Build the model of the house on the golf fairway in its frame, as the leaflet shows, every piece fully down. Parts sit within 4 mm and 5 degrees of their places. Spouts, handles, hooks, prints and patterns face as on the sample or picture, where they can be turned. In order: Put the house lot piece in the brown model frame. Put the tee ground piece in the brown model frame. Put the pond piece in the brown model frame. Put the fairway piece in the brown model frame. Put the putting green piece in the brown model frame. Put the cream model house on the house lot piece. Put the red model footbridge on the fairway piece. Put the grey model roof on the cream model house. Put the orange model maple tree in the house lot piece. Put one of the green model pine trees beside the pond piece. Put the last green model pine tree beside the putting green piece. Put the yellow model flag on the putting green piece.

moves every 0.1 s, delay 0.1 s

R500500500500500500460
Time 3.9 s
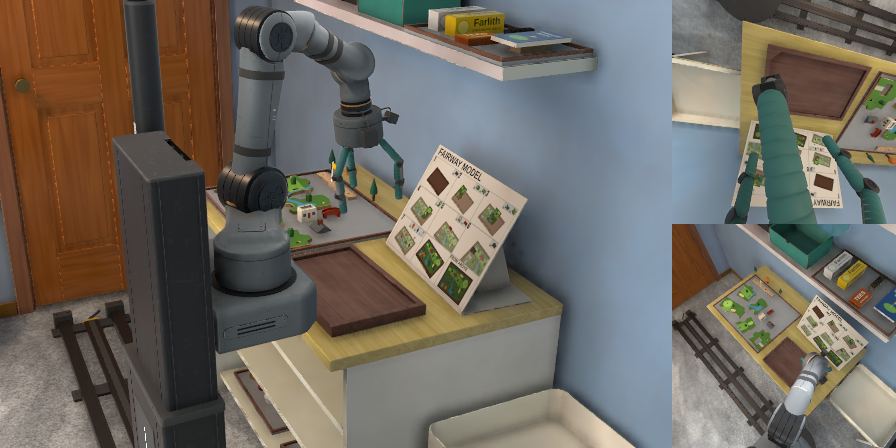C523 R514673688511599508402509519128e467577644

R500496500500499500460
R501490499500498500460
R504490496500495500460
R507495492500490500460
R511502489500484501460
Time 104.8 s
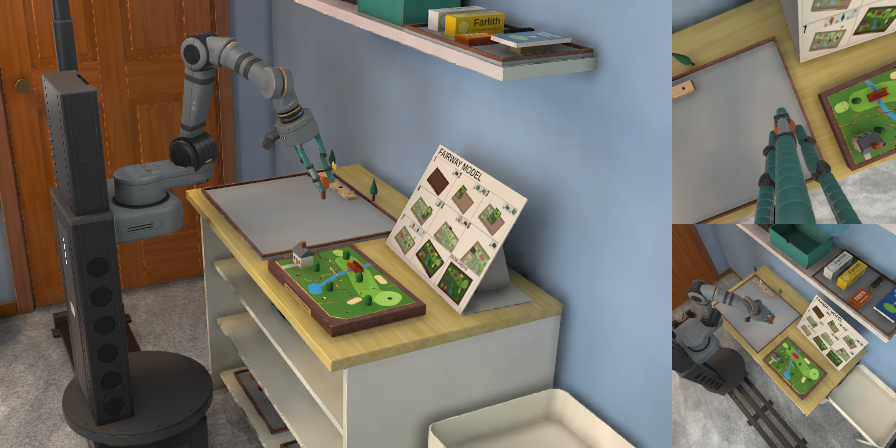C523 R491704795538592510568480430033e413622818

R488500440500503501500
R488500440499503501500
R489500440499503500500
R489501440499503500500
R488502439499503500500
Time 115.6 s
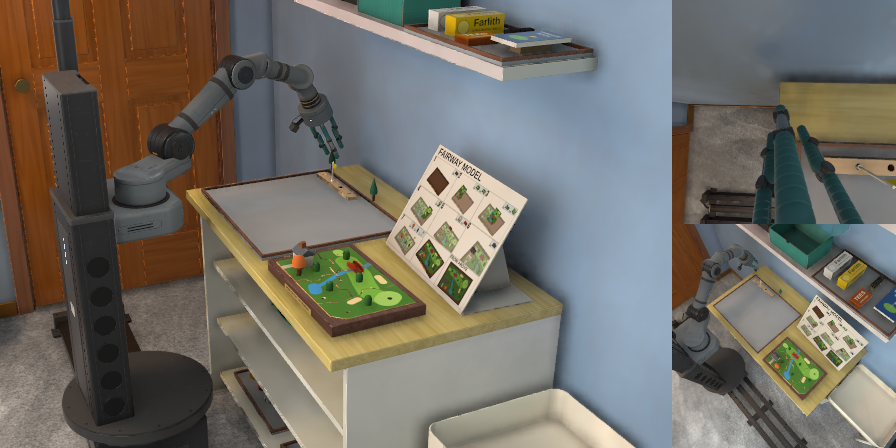C523 R497729940536588530589477462043e428650879

R500512500
R500508500
hold
R500501500
R500500500500500500479
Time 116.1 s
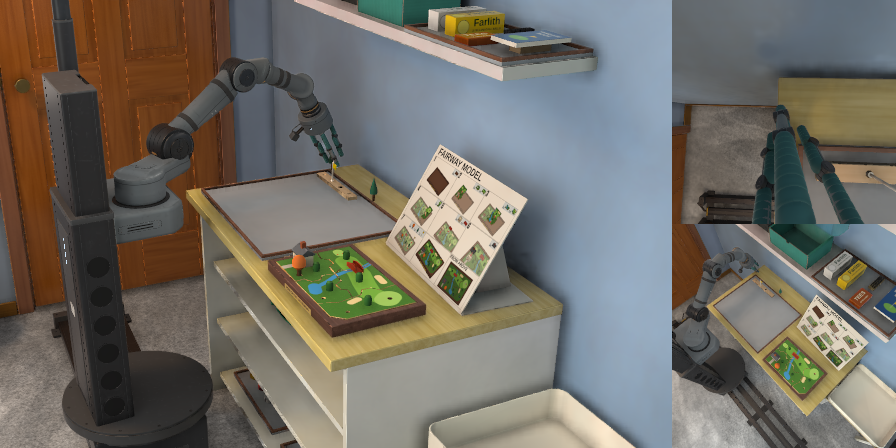C523 R497735939536588530589477462043e429652880

hold
hold
hold
hold
hold
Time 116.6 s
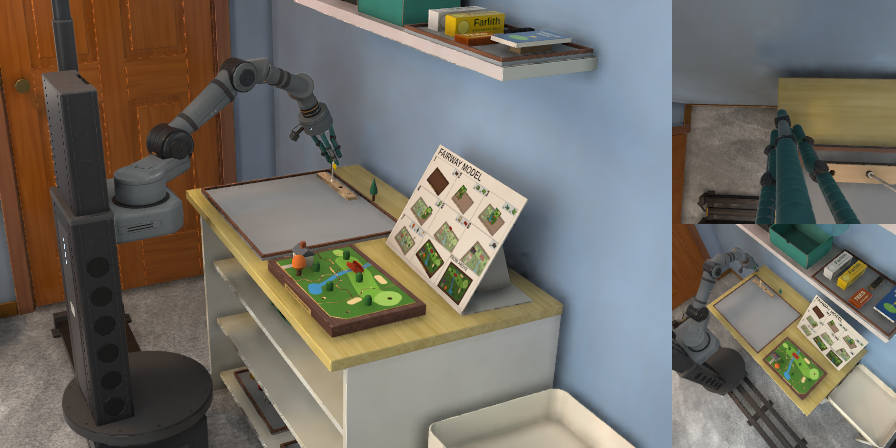C523 R497735939536588530589477462027e429652880

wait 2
R499499500
R499496500
R500489500
R501483498
R500476490
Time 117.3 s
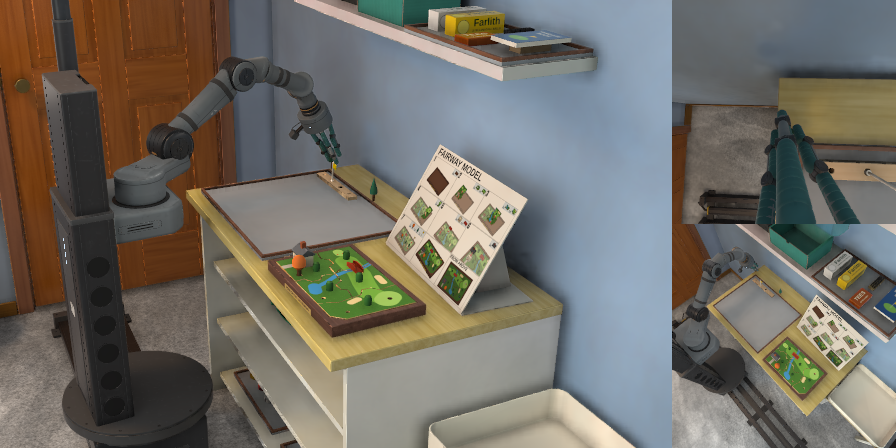C523 R497733940536588530589477462027e429651879

R500470480500501500500
R500466466500502500500e488476479
R499467456500502500500
R498471449499503500500
R499476444499504501500
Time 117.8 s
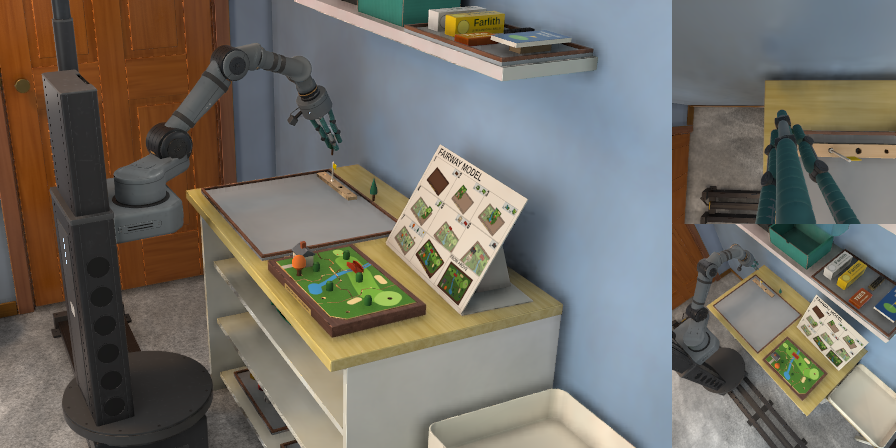C523 R497715923538587530588476459027e421637866

R499483442499504501500
R499490441499503500500
R499496440499504500500
R499499439499504501500
R499500440499504501500
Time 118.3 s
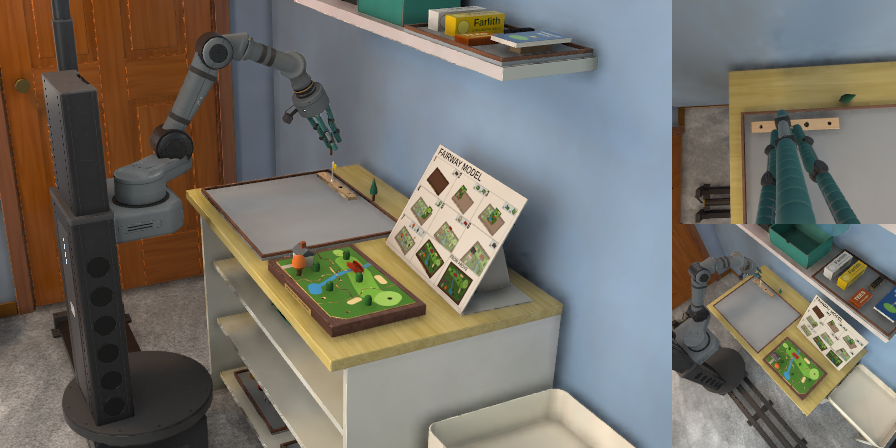C523 R497708895540587528585476454027e415628853

R499501440499504501500
R499501440499503500500
R499501440499503500500
R499500441499504501500
R499500441499504501500
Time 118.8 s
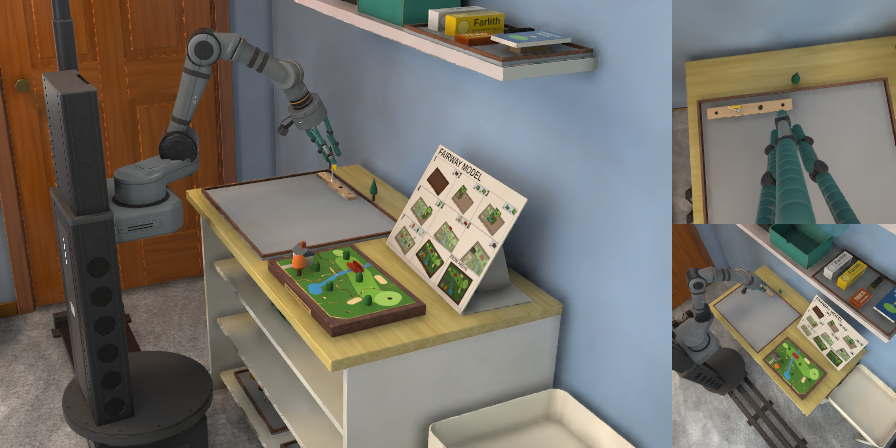C523 R497709862542587524582475449027e411623839

R499501441499504500500
R499501441499504500500
R499500441499503500500e505501482
R499500441499503500500
R499500441499504500500
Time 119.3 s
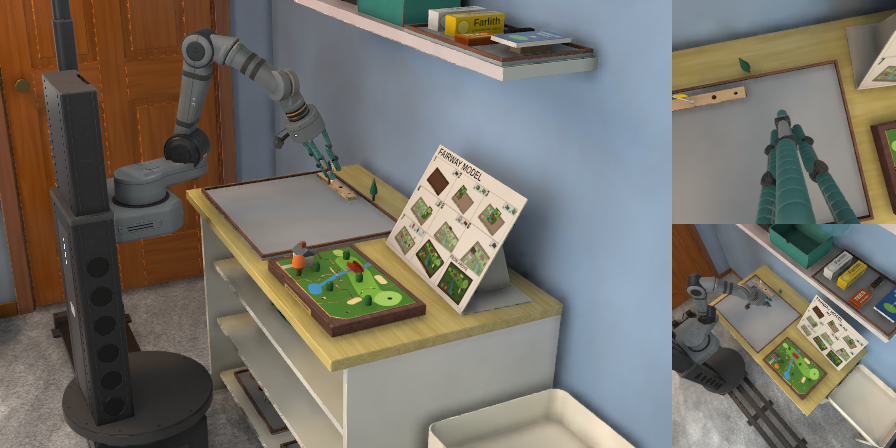C523 R497709829543588521579474444027e412622828

R499500440499504500500
R499501441499504500500
R499501441500504500500
R499500441500504500500
R500500440499503500500
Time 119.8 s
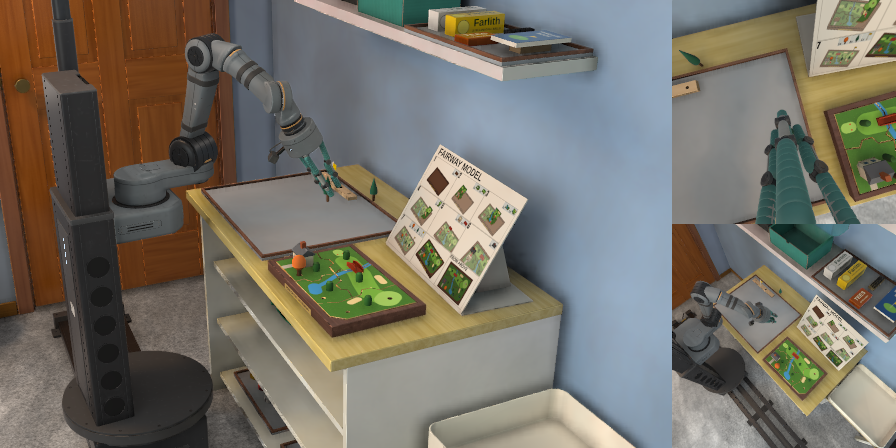C523 R496709797545588517574474438027e417623814

R499500441499503500500
R499500441499504500500
R499500441499504499500
R500500441499504499500
R500500441499504499500
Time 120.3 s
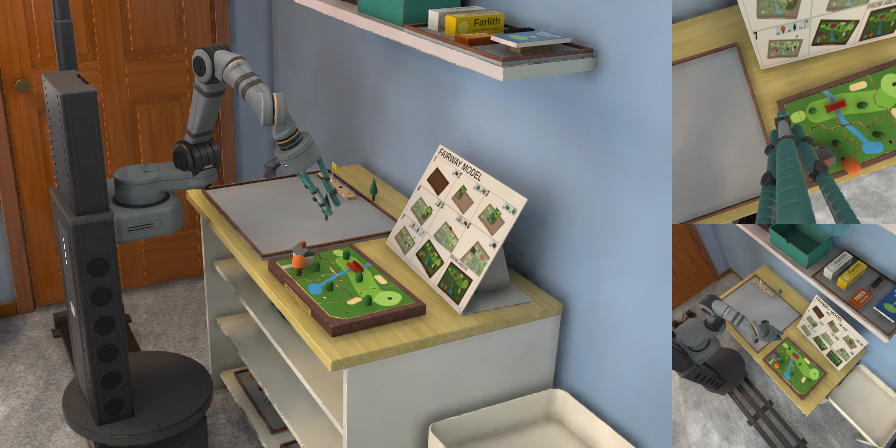C523 R496709764546588514570474434027e424626795

R499500441499504499500
R499501441499504499500
R499504441499504499500
R499509441499504499500
R499513441499504499500
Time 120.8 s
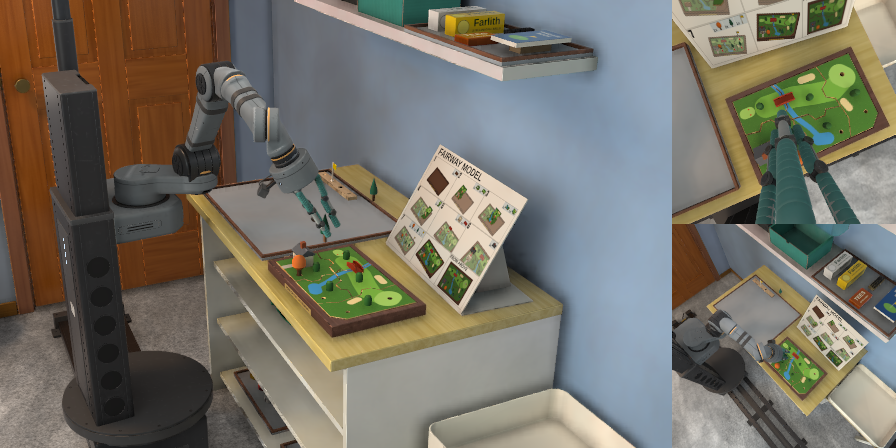C523 R496709732547588509566473430027e428632772

R499517443499503499500
R500521447499503499500
R500522458499503499500
R500521470499503499500
R501517484
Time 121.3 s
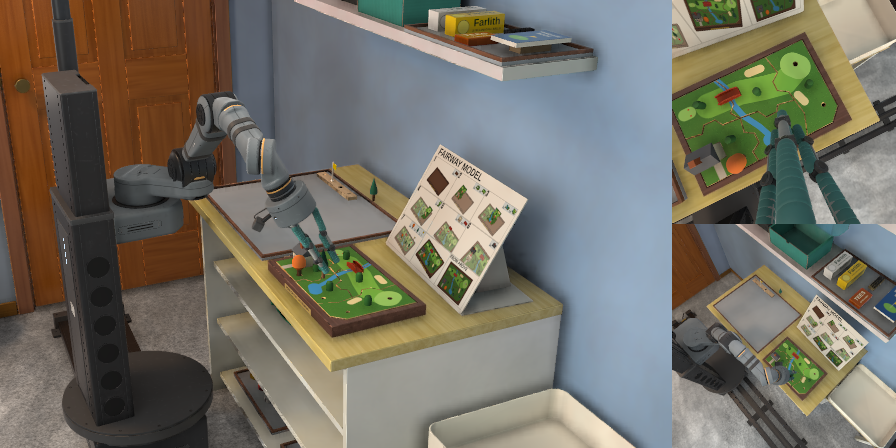C523 R496721701547588507561473426027e431646745

R501514493
R500508498
R500504500
hold
hold
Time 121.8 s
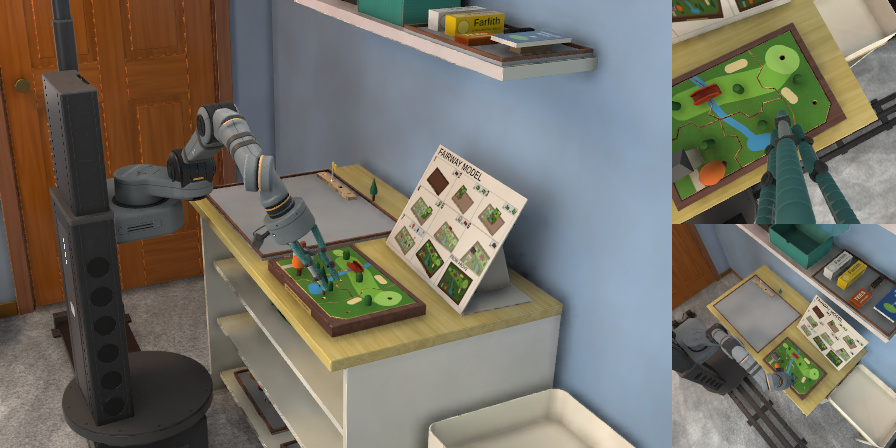C523 R496726698548588505560472425027e432648744

hold
hold
R500501501
R499502502
R499504502501500500500
R499504500
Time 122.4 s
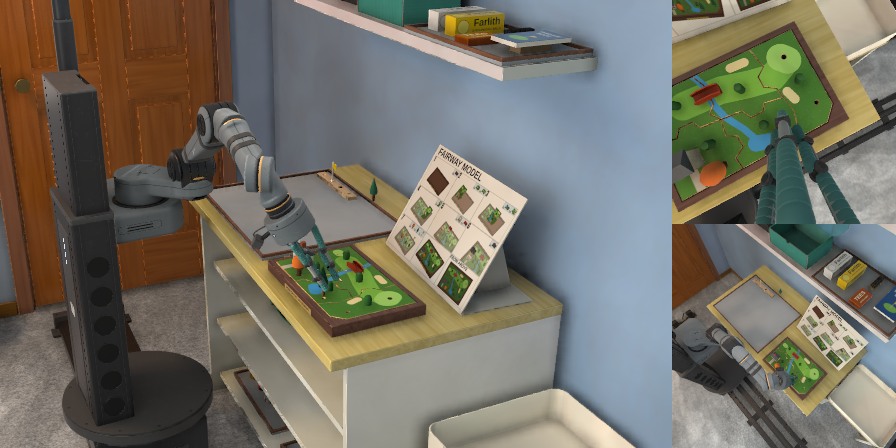C523 R496726699548588506560472425027e432648744

R500504499
R500505500
R500505500
R500505500
R500505500
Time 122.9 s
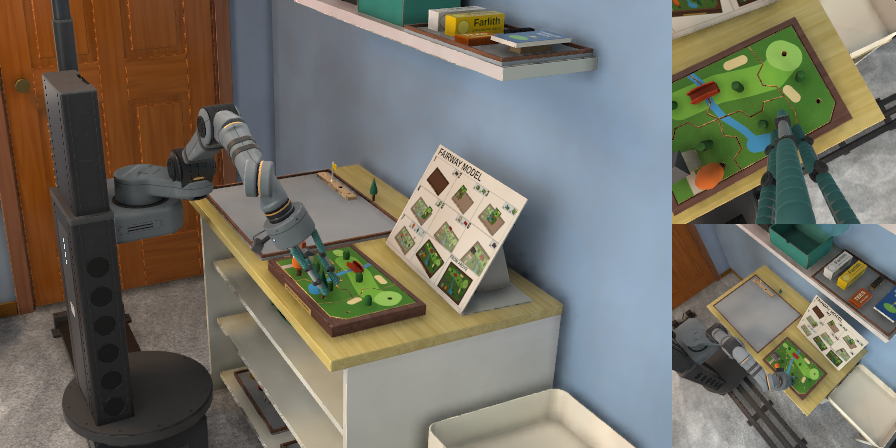C523 R496729699548588506560472425027e432649743

R500506500
R500505500
R500503500
hold
hold
R500501500500500501515
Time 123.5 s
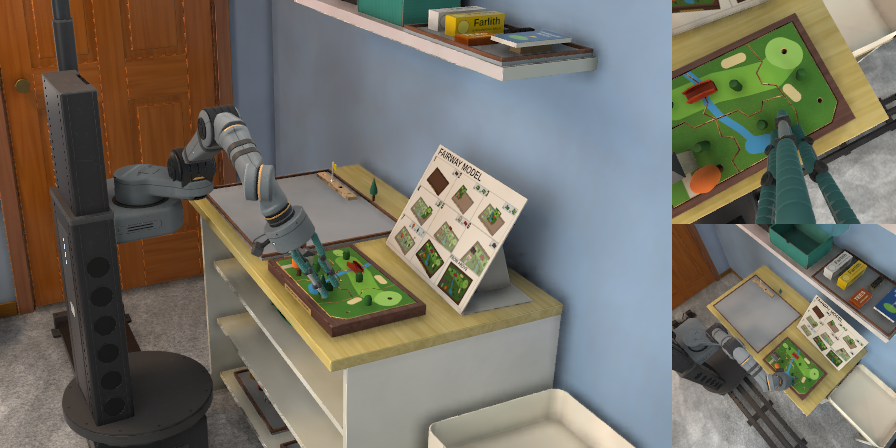C523 R496731699548588506560472425027e432650743

hold
R500501500500500500500
hold
hold
hold
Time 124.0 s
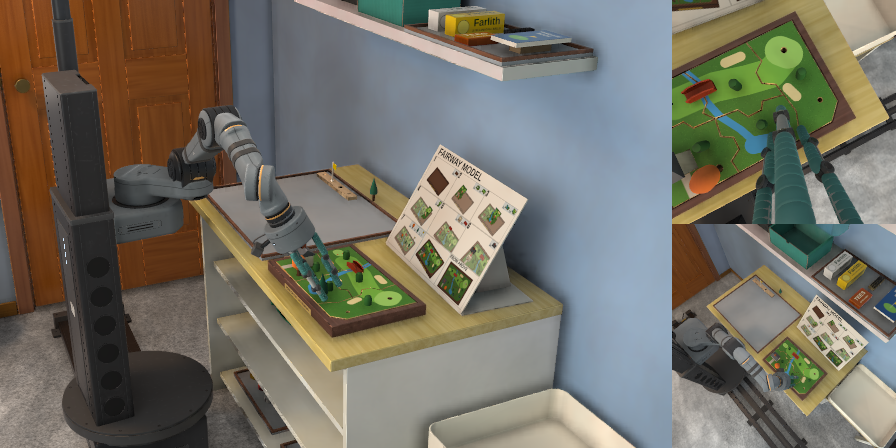C523 R496731699548588506560472425042e432650743

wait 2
R500498500
R500495500
R500488500
R500481500
R500473502
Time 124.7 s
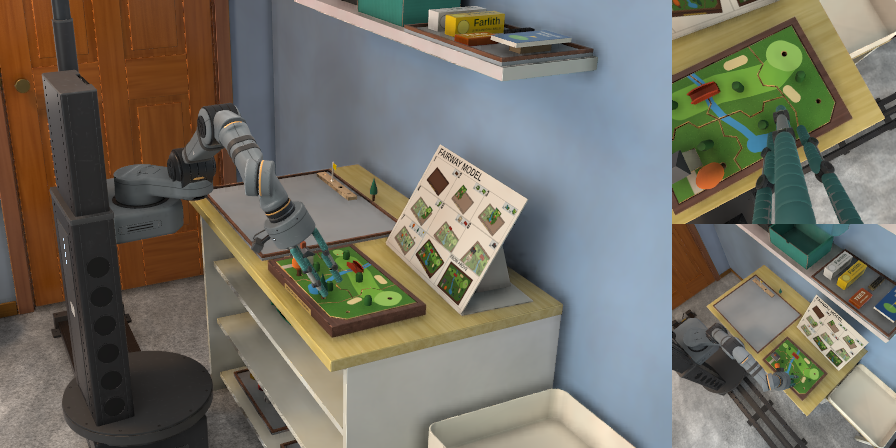C523 R496727699548588506560472425042e432649744

R502469506500500500503
R504471517500499500503
R506476529
R509484542500498501500
R511491551501498501500e504486540
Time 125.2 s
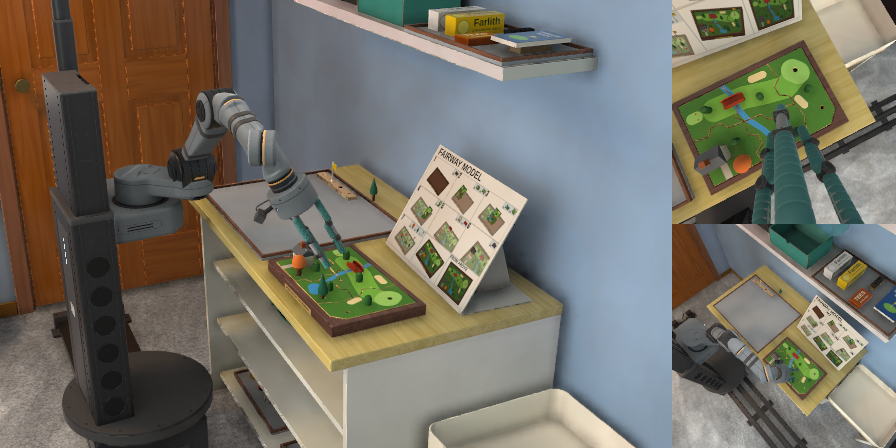C523 R497713708548588506561472426045e431641751

R512497556501497501500
R512499557
R512500558501498501500
R512500558501497501500
R512500558
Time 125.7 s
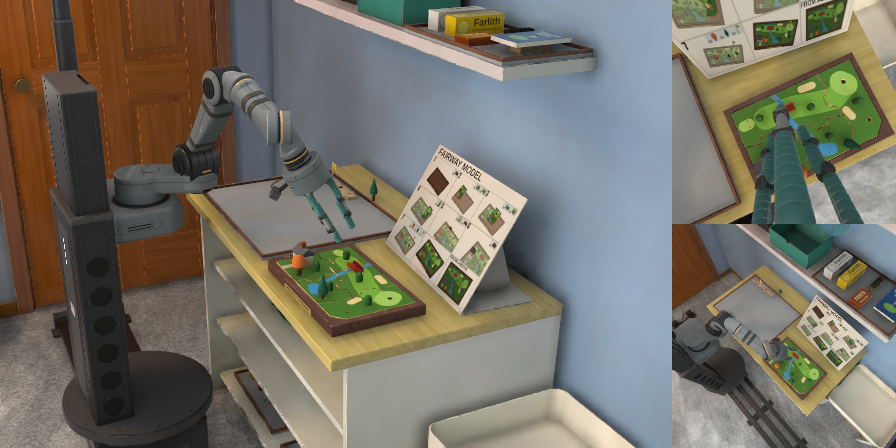C523 R504711739547588509564473428045e432633774

R512500558500497501500
R512500558
R512500558501497500500
R511500558
R511500558501498501500
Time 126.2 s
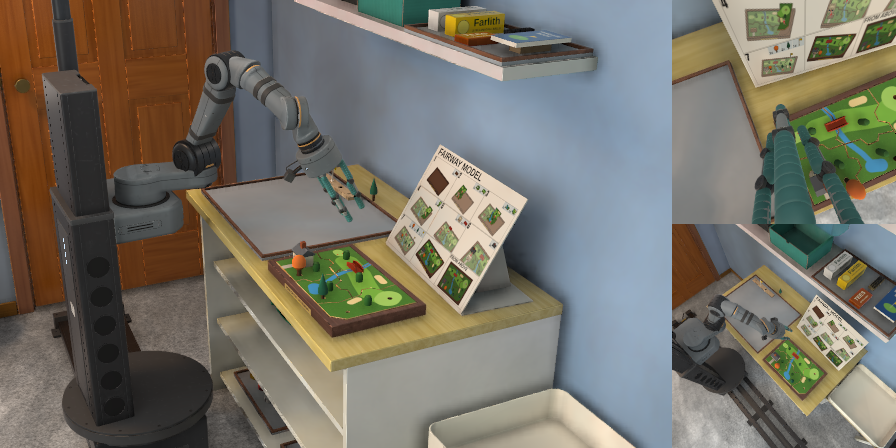C523 R510711771546588511567474431045e431629794

R512500558501497501500
R513500558
R512500557501498500500
R512500558501497500500
R512500558500497500500
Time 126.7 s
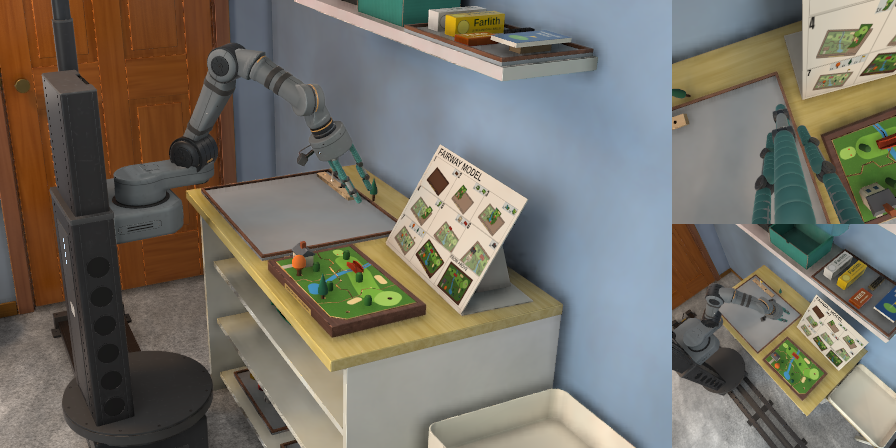C523 R516711803545588514570475433045e431628811

R512500558500497500500
R512500558501498500500
R513500557501498500500
R513500557501497500500
R512501558
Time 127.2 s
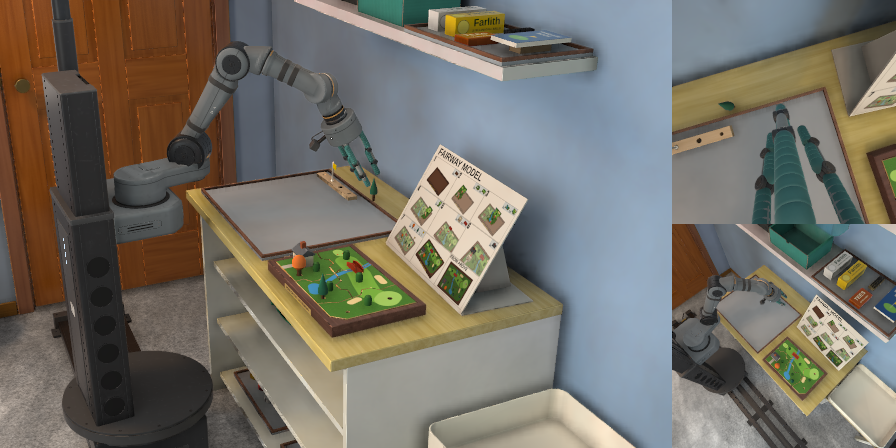C523 R523711835543589517574476437045e433630825

R512504557501498500500
R512508556501497499500
R510512548
R508514539500498499500
R506514525
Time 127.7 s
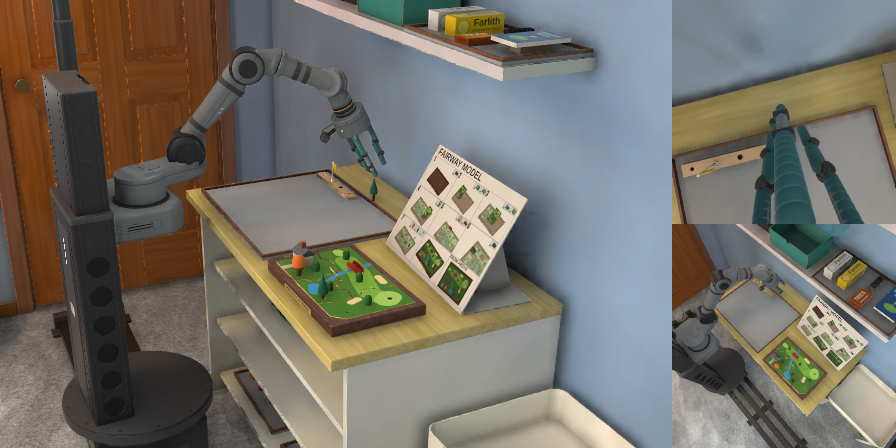C523 R528716864543588519576476439045e440636838

R504512513
R501508505
R500504502501500500500
hold
hold
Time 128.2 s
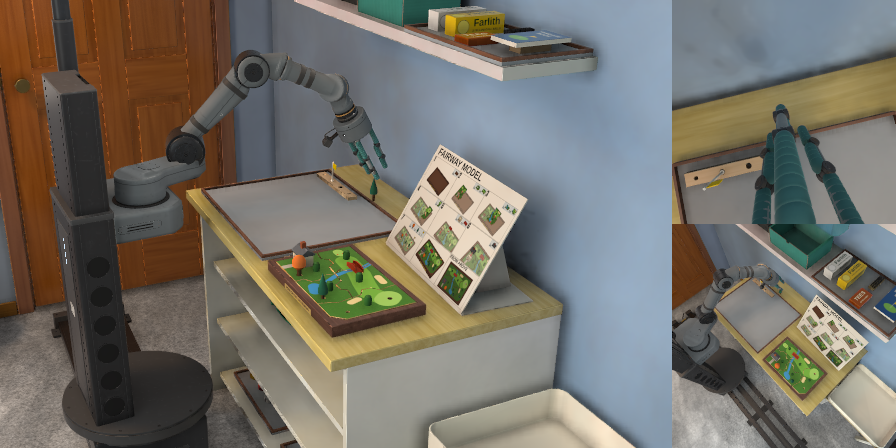C523 R529720870542588520576477440045e443639843

hold
hold
R500501500
R501502500
R501506500
R500510500
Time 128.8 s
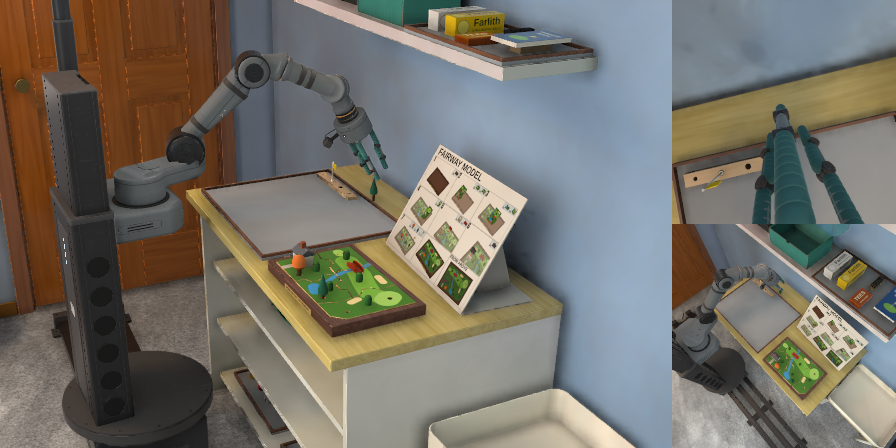C523 R530721870543588520576477440045e443639842

R500516500e502507504
R500519500
R500520500
R500520499
R500517500
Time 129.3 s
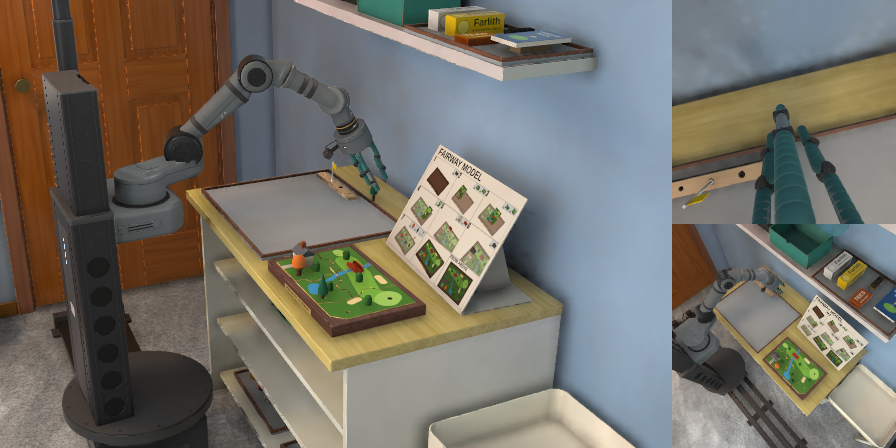C523 R530730869542588520576477440045e445643844

R499512500
R500507500
R500503500
R500501500
hold
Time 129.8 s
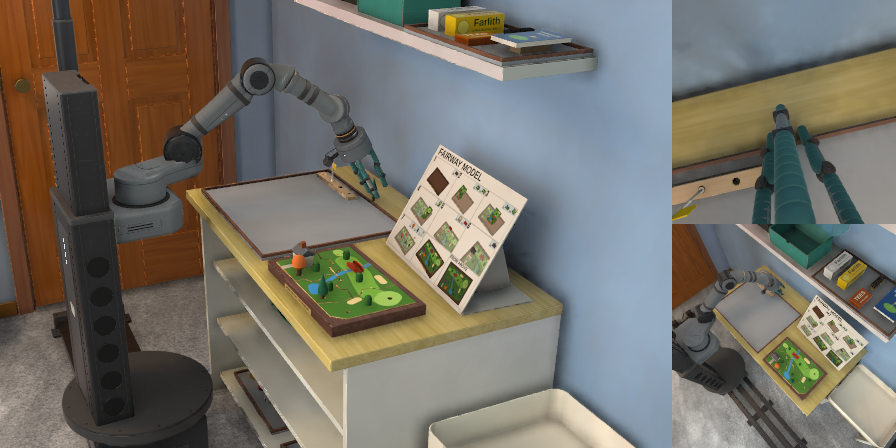C523 R530735870543588520577477440045e446645844

R500500499500500500478
hold
R500500500
hold
hold
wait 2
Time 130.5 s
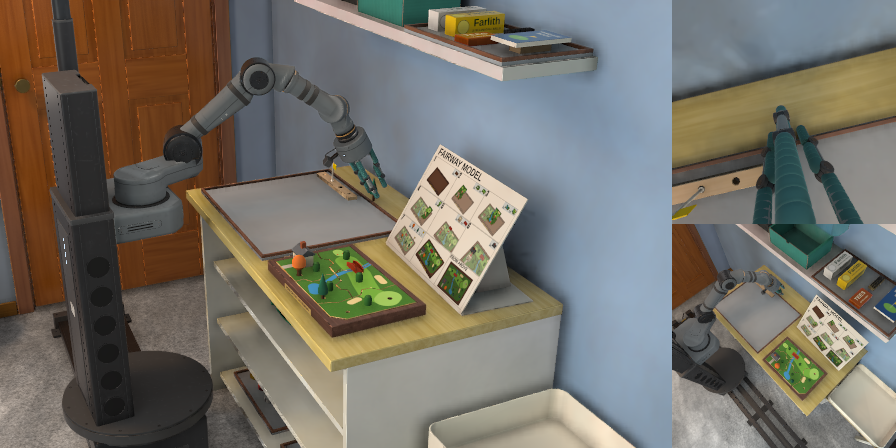C523 R530735869543588520577477440037e446645844

hold
hold
hold
R500500500500500500495
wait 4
R500498500
R500494500
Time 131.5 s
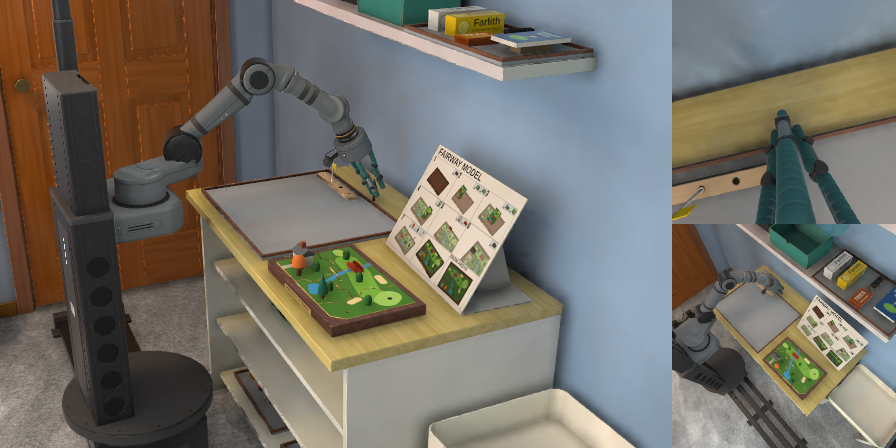C523 R530735870542588520577477440027e446645844

R500486499
R500478496
R499472489500502500500
R498469479500504500500
R495472464500506500500
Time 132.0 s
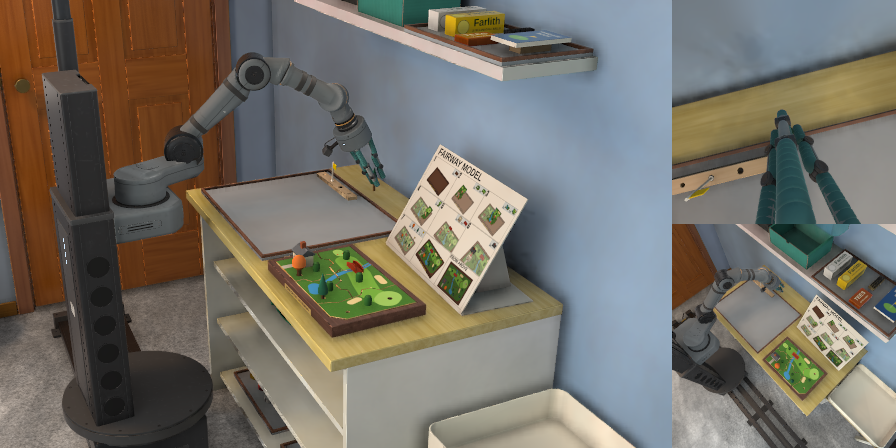C523 R529724866543588519575476438027e443641842

R494479452500507501500
R494489444500508501500
R494496440500509500500
R493499440500510500500
R492500439499510501500
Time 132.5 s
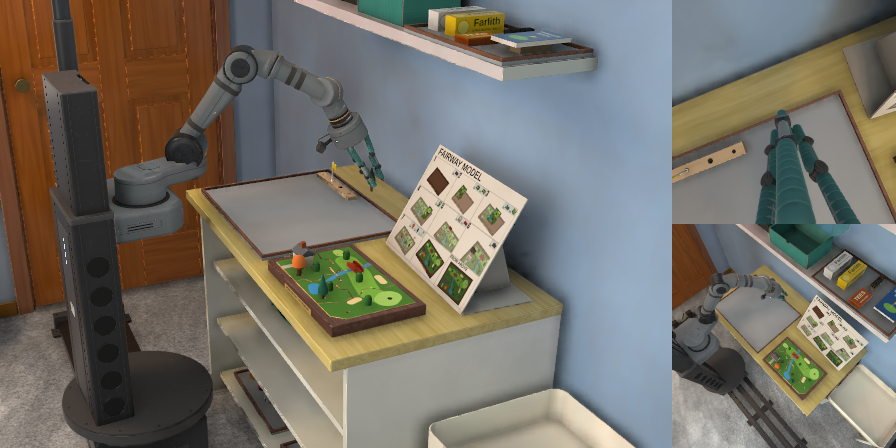C523 R527717838546588513565476428027e437633831

R493501439499509501500
R493501439499509500500
R493500439499510500500
R492499440499510500500
R493500440500510500500
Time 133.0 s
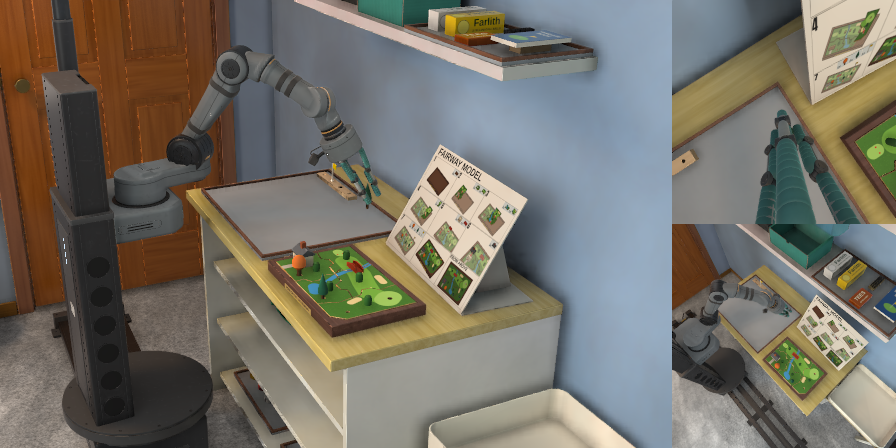C523 R523717801547588503550476417027e435631816

R493501439500510500500
R493501440499509501500
R493500440499509500500e503505475
R493499440499510500500e504507475
R492499439499510500500
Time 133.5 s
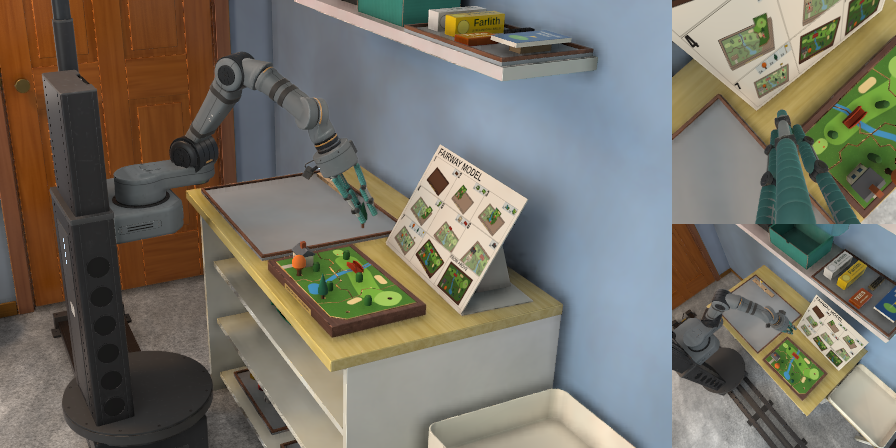C523 R519717771547588495536476410027e436632804

R492500439499510500500
R493501439500510500500
R493500440500509500500
R493500440499509499500
R493500440499510499500
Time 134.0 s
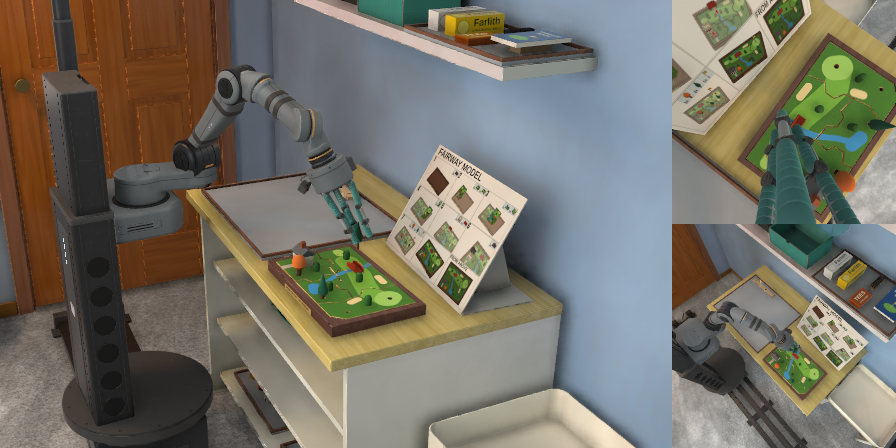C523 R516717738544589486519476405027e439636787

R493499439499510500500
R493500439499509500500
R493501439499509499500
R493503440499509499500
R493507442499509499500
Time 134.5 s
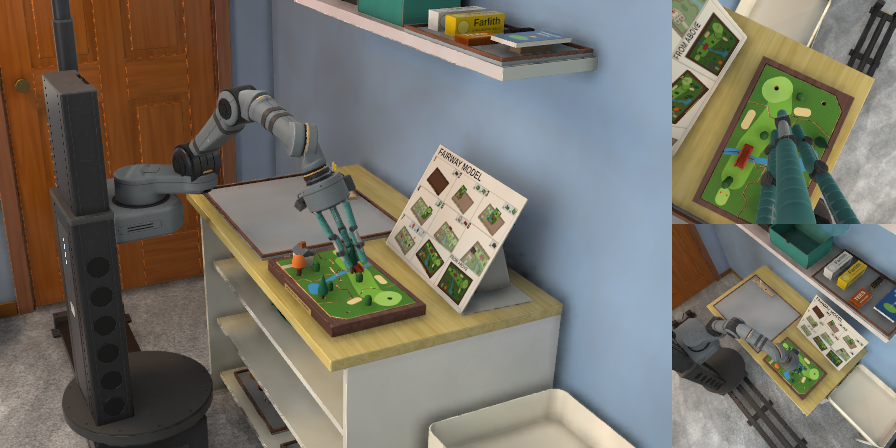C523 R512717704541589478502475403027e442644766

R494512448499508499500
R495515458499507499500
R497514472499505499500
R499512485
R501508495500501500500
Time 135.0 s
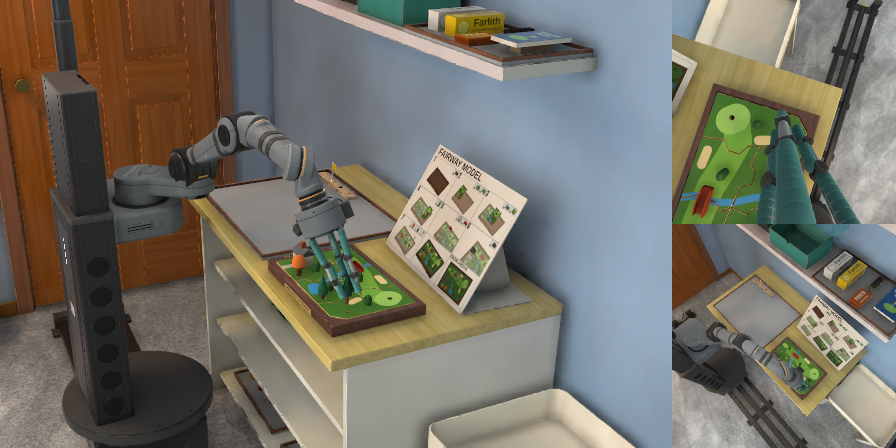C523 R509724682538588473490475404027e443655748

R500504498
R500502500
hold
hold
hold
hold
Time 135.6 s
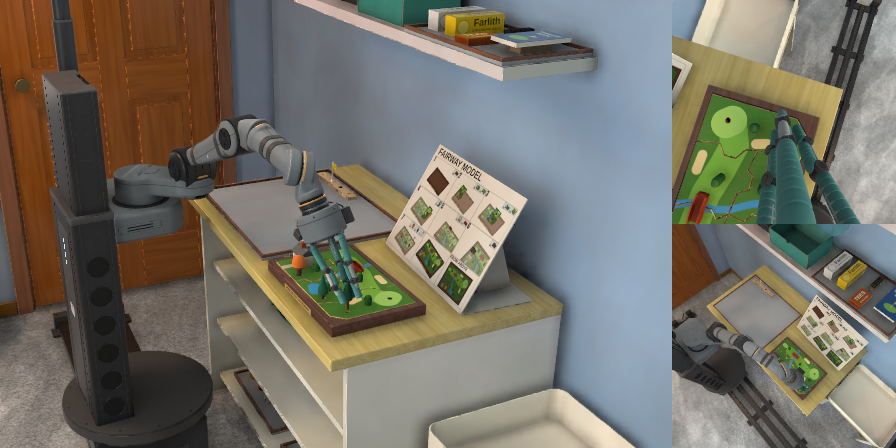C523 R509726681538588473489475404027e444656747

R500501501
R501502502499500499500
R501503502
R500504501
R500505500
R500505500
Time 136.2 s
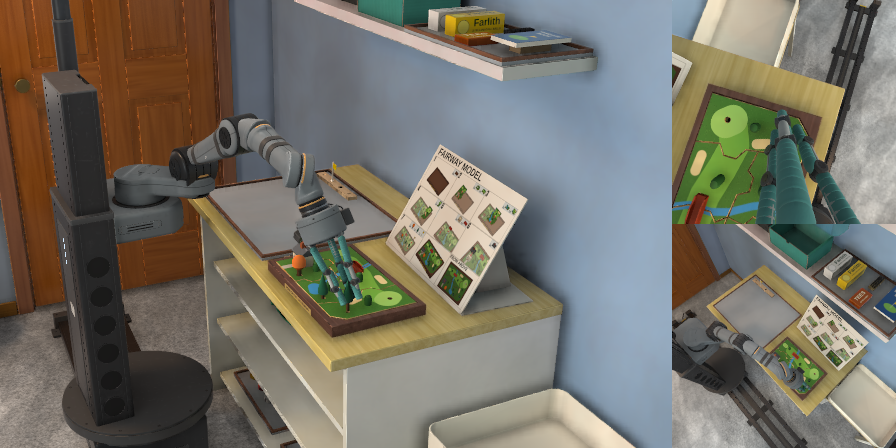C523 R509727682539588472489474404027e444656748

R500505500
R500505500
R500506500
R500505500
R500503500
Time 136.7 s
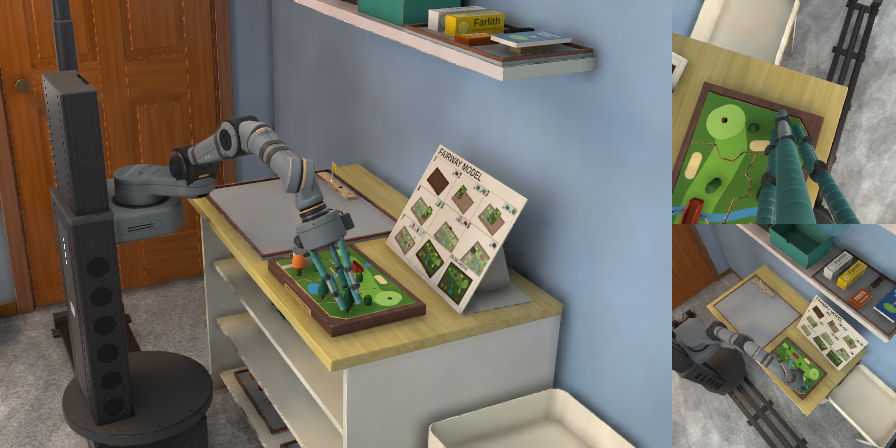C523 R509730682539588472489474404027e444657748

hold
hold
hold
R500501500500500500515
hold
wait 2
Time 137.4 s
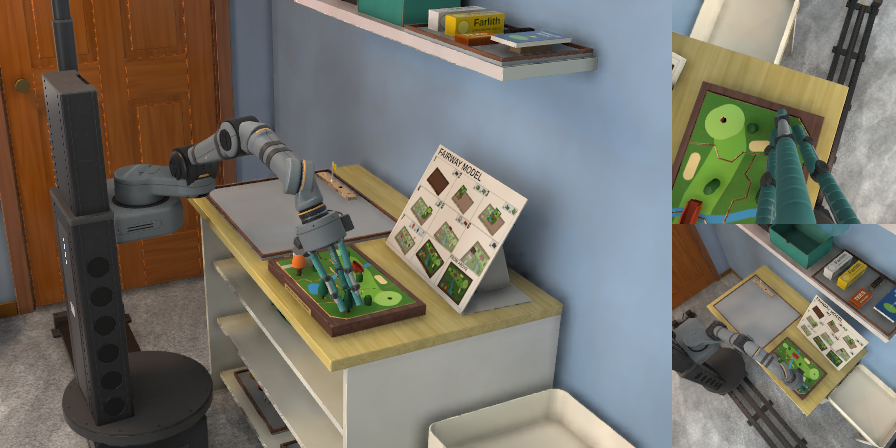C523 R509731682539588472489474404033e444658748

R500499500
hold
hold
hold
hold
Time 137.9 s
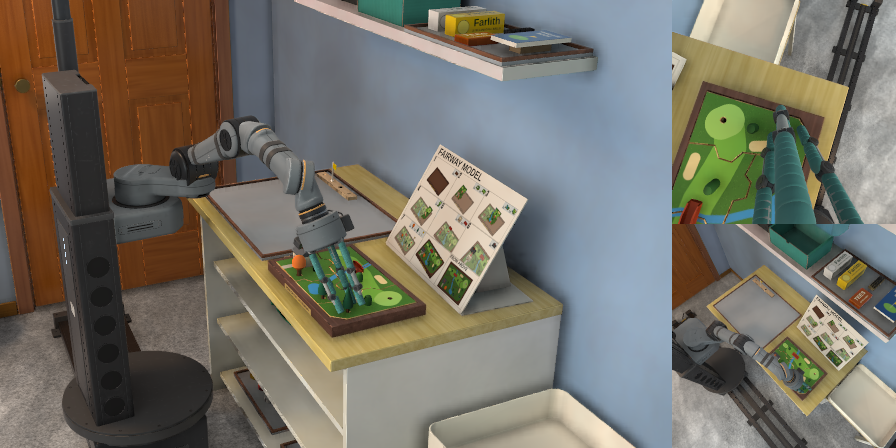C523 R509731682539588472489474404042e444658748

hold
hold
hold
hold
R500498500
R500495500
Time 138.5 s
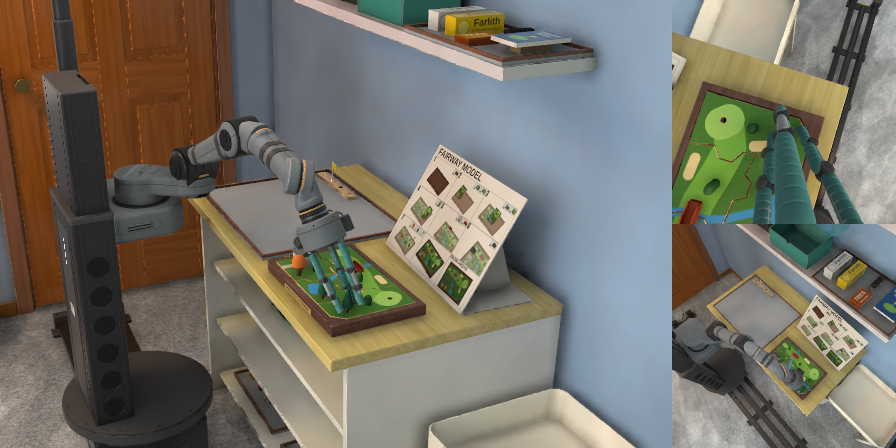C523 R509731682539588472489474404042e444658748

R500487500
R500478500
R500471502500499501500
R500469506500498501482
R499474517499495502500
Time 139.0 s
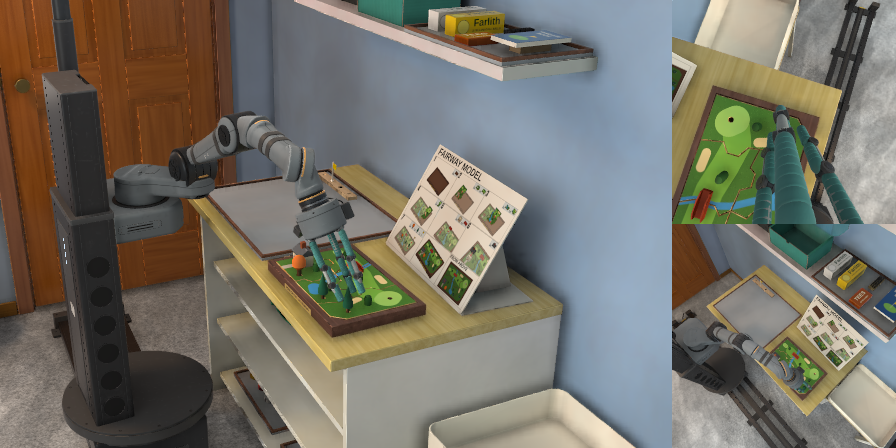C523 R509722682539588472489474404042e443654748

R499480529498491504500
R499488543497487507500
R498495552496484509500
R497499558496482509500
R497500561497481509500e497483542
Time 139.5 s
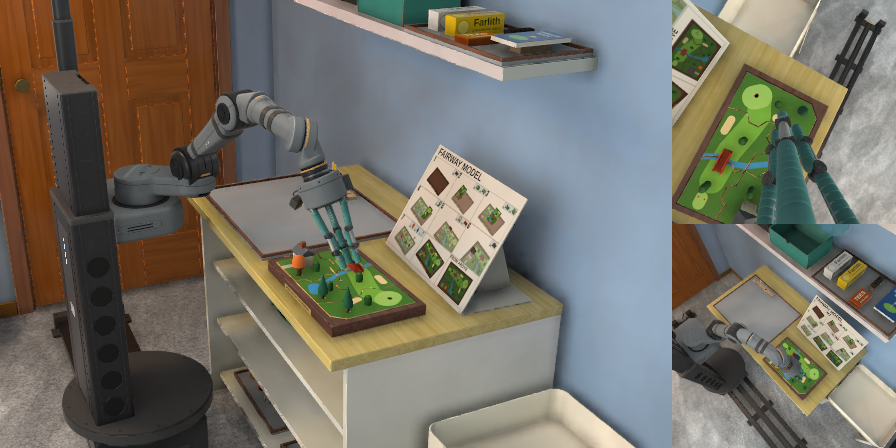C523 R509712700536590474510469405024e442643761

R496501561497481509500
R497501561497481509500
R497501561497480509500
R497501560497480509500
R497501561498480509500
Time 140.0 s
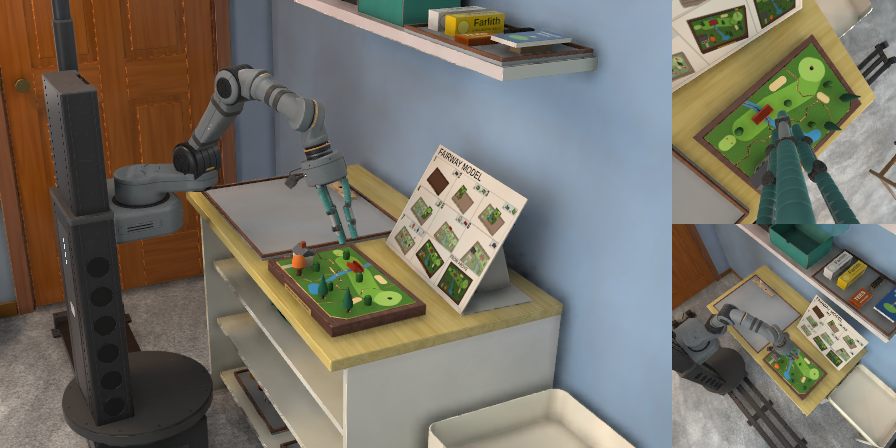C523 R507712733530593480548467419024e439634784

R497501561499480509500
R497501560499480508500
R498501561499480507500
R498500561499480507500
R497500560499480507500
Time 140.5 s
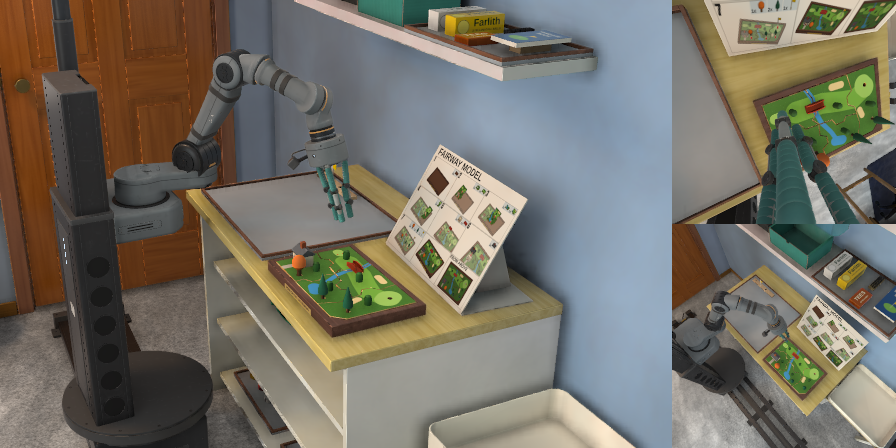C523 R505712766523596486578473444024e435629801

R497501560499480507500
R497500560499479506500
R497500561500479506500
R497500560501480506500
R498501559501480505500
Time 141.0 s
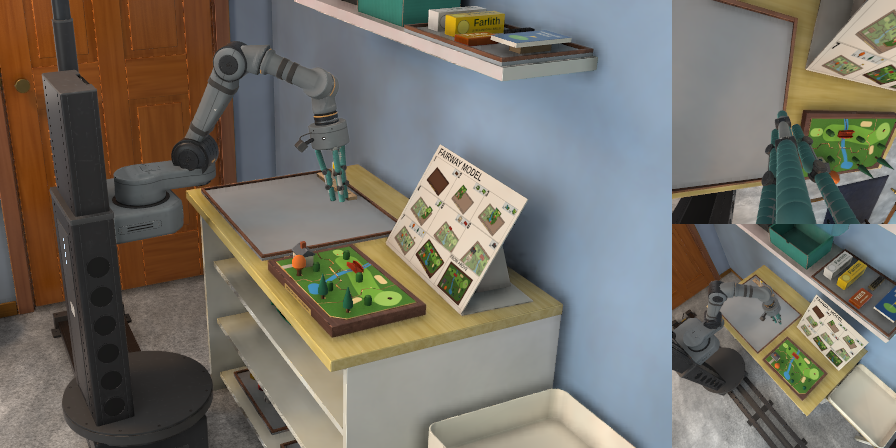C523 R503712799516598491596482480024e434627815

R498501560501479505500
R498500560501479505500e506505525
R498500560501479505500
R497500560502480504500
R497500560502479504500
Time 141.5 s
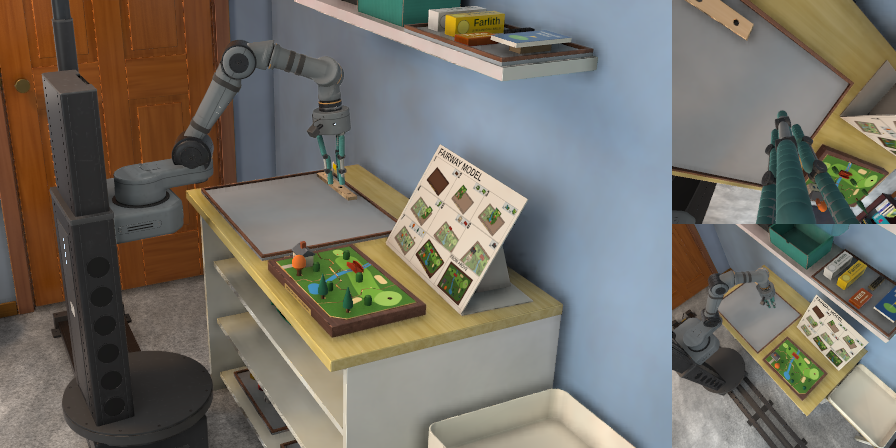C523 R501712832509600496598492518024e437630828

R498500560503479503500
R498501560503479503500
R497500560503479503500
R498501559503480503500
R498503559504480503500
